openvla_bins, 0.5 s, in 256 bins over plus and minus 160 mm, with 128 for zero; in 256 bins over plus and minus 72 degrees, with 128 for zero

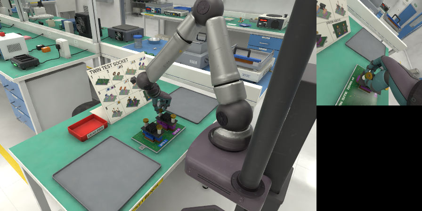R 7 22 1063, -1 84 54, 65 -40 65, 15, tips 12 32 123, 24 60 124, 4 64 125, -10 42 56, -22 42 51. Base. Camera 680, 1 -85 -53

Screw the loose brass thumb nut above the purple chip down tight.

128 129 129 128 125 126 74 118 97 139 131 145 132 127 148 135 128 128 128 128 128 128 128 128 128
